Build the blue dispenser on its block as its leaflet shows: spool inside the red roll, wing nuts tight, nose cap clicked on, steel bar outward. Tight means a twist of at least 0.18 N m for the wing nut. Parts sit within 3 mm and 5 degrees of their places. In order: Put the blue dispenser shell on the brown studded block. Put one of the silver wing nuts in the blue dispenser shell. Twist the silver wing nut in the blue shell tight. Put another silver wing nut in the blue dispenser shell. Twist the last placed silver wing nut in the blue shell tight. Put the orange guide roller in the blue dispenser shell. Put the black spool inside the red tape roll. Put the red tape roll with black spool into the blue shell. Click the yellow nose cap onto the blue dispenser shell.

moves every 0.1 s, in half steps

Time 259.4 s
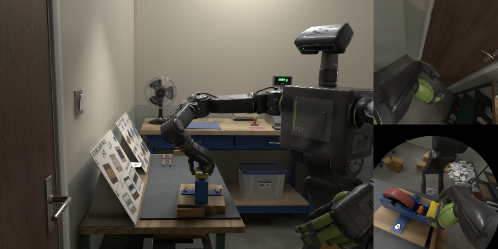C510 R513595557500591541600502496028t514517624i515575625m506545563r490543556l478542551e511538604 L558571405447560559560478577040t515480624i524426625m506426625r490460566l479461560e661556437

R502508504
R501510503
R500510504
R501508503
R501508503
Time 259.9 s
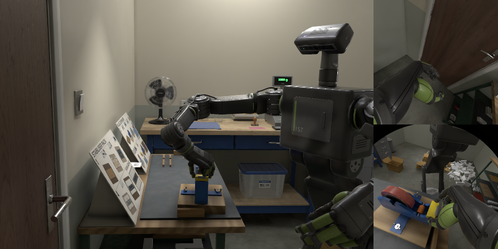C510 R513598558500591541600502496028t514517624i515575625m506545563r490543556l478542551e511540604 L558571405447560559560478577040t515480624i524426625m506426625r490460566l479461560e661556437

R501506503
R501498503
hold
hold
hold
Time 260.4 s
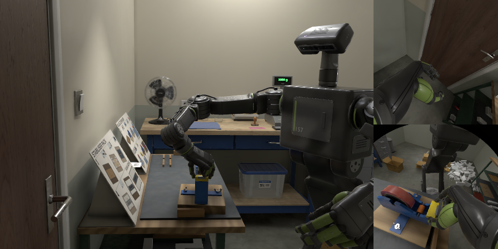C510 R513599558500591541600502496028t515517624i515576625m506545563r490543556l478542551e511540604 L558571405447560559560478577040t515480624i524426625m506426625r490460566l479461560e661556437

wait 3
R501504503
R501508503
R501510503
R501510503
R501510503
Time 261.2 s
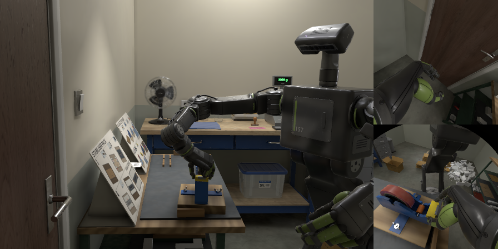C510 R513599557500591541600502496028t516517624i515575625m506545563r490543556l478542551e511541604 L558571405447560559560478577040t515480624i524426625m506426625r490460566l479461560e661556437

hold
R500512504
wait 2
R501504503
R501506503t498516497i501484497
Rt498512498i501488498
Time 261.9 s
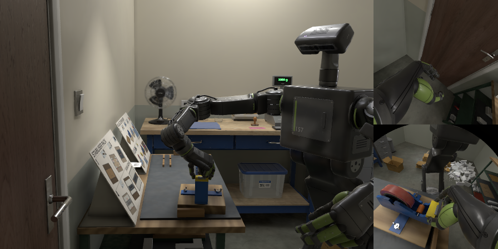C510 R513599557500591541600502496028t516517624i516575625m506545563r490543556l478542551e511541603 L558571405447560559560478577040t515480624i524426625m506426625r490460566l479461560e661556437

R501504503t498509499i501490499
R501500503t498508499i501492499
R500496504t497507499i500494499m500500501r500500501l500500501
R500494504t498506499m500500502
R501494503t498505499i500494499m500499503r500499502l501499502
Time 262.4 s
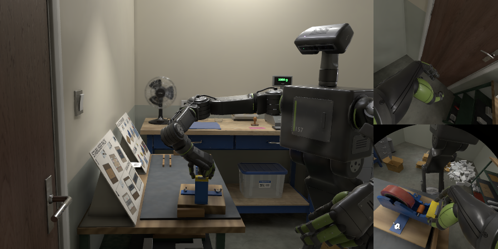C510 R513599558500591541600502496029t514517624i515577625m506545564r490543557l478542551e511541604 L558571405447560559560478577040t515480624i524426625m506426625r490460566l479461560e661556437

R501492503t499504500i500494500r500499502l501499502
R502488501i501495500m500499502r500499503l501499502
Rt500504500m500500502l500499502
Ri501495499m500500502
Rm500500502r500500501l500500501
Rr500500501l501500501
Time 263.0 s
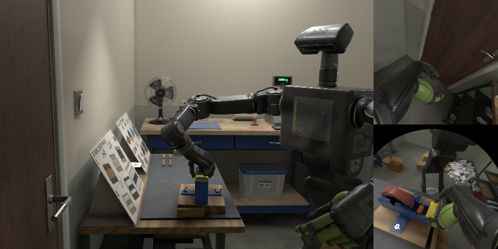C510 R513597557500591541600502496028t514517624i516576625m506544568r490542561l479540555e511540604 L558571405447560559560478577040t515480624i524426625m506426625r490460566l479461560e661556437

Rt501504500i500497500m500500501
hold
R500500504m500500501r500499501l500500501
hold
R501500505
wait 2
Rt501502500
Rt500501500i500499500
Rt500499500i500501500
Rt500497500i500504500
Rt500495500i500506500
Rt501491500i500509500m500500502r500500502l500500501
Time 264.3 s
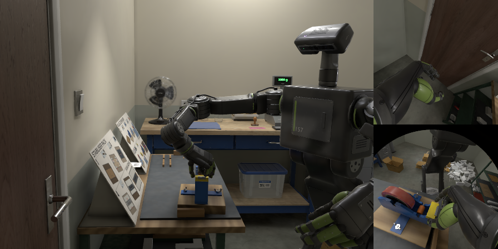C510 R513598558500591541600502496034t514513625i515581626m506544569r490541562l478540556e511540604 L558571405447560559560478577040t515480624i524426625m506426625r490460566l479461560e661556437

Rt501493500i500506500m500500503l500499502
Rt501496500m500500504r500500502l500499503
Rr500500502
Rm500500502r500500502
Rr500500502
Rt500501500
R501494503
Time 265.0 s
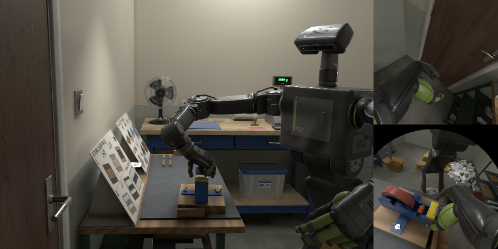C510 R513598558500591541600502496042t515508625i515586626m506544574r490540566l478539559e511540604 L558571405447560559560478577040t515480624i524426625m506426625r490460566l479461560e661556437

R501466498e498480492
R499438495500504500500e496454491
R493424496503514499500e499454495
R486426501507524497500e500468500
R481448505508530495500e501484503
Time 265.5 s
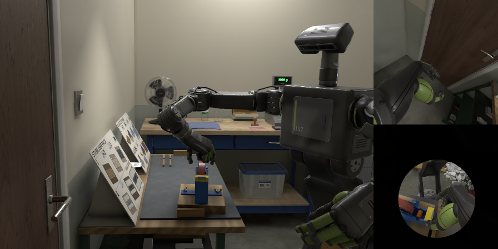C510 R511582556505590543599501486041t515508625i515586626m506544574r490540566l478539559e511531604 L558571405447560559560478577040t515480624i524426625m506426625r490460566l479461560e661555437

R479476508506534494500e500498507
R479486508506536494500e501500510
R479488508508536495500
R480492509508536495500
R480494509506536494500
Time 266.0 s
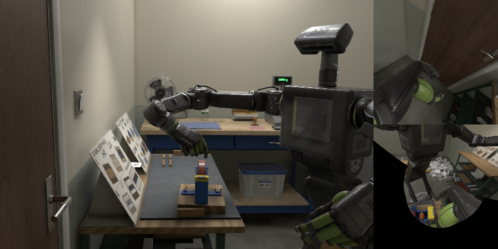C510 R506578558524587543589498454041t515508625i515586626m506544574r490540566l478539559e511531608 L558571405447560559560478577040t515480624i524426625m506426625r490460566l479461560e661556437

R479492508506536494500
R479492508506536494500
R477490507506536494500
R475490506504536493500
R471492506504536493500
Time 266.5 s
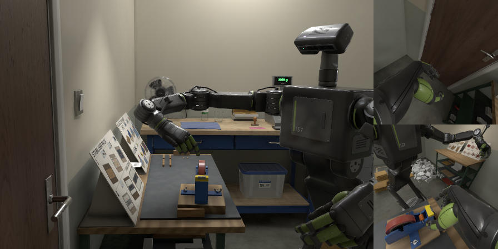C510 R500576559543583536567497426041t515508625i515586626m506544574r490540566l478539559e511532612 L558571405447560559560478577040t515480624i524426625m506426625r490460566l479461560e661556437

R471492506503534490500
R469490505502534492500
R467490504502536492500
R466490503501536491500
R467490504501536491500
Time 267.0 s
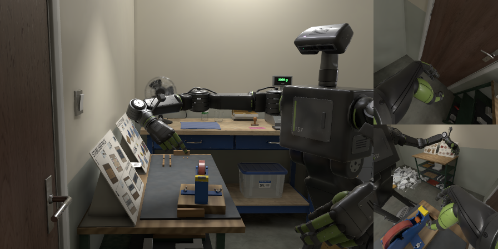C510 R492574559560578520538494408041t515508625i515586626m506544574r490540566l478539559e511534614 L558571405447560559560478577040t515480624i524426625m506426625r490460566l479461560e661556437

R467492504501536491500
R468490502501536491500
R468490502502534492500
R469490505501534494500
R476490504499528495500e502514513
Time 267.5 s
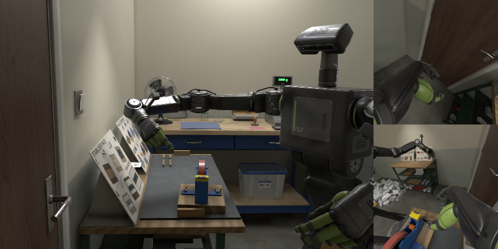C510 R483571558569572499505494400041t515508625i515586626m506544574r490540566l478539559e512536617 L558571405447560559560478577040t515480624i524426625m506426625r490460566l479461560e661556437

R486492503499518495500e503514507
R495496501499508497500e503510499
R499496502500504500500
hold
hold
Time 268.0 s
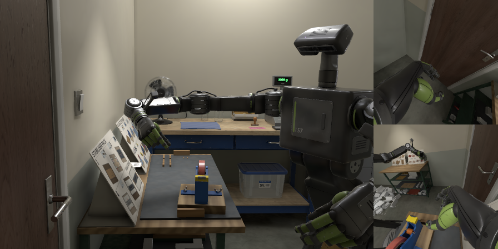C510 R480570558570571492495493400041t515508625i515586626m506544574r490540566l478539559e512538619 L558571405447560559560478577040t515480624i524426625m506426625r490460566l479461560e661556437

hold
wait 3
R504498500
hold
hold
R503498502
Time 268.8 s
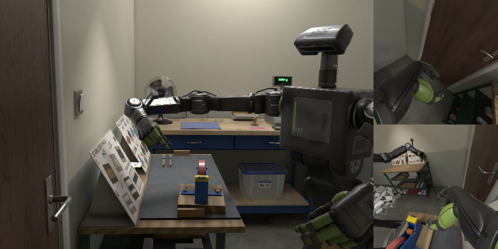C510 R481570558570571492496493400041t515508625i515586626m506544574r490540566l478539559e512538619 L558571405447560559560478577040t515480624i524426625m506426625r490460566l479461560e661556437

hold
hold
hold
hold
hold
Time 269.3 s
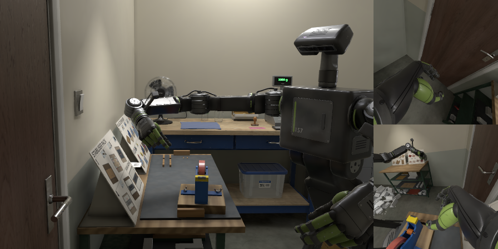C510 R481570558570571492496493400041t515508625i515586626m506544574r490540566l478539559e512538620 L558571405447560559560478577040t515480624i524426625m506426625r490460566l479461560e661556437

hold
hold
hold
hold
hold
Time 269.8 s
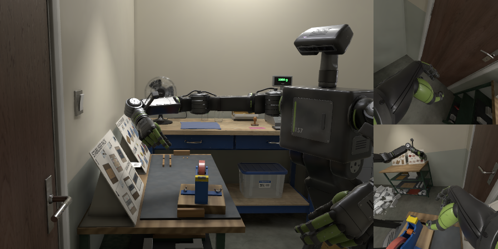C510 R481570558570571492496493400041t515508625i515586626m506544574r490540566l478539559e512538620 L558571405447560559560478577040t515480624i524426625m506426625r490460566l479461560e661556437

done
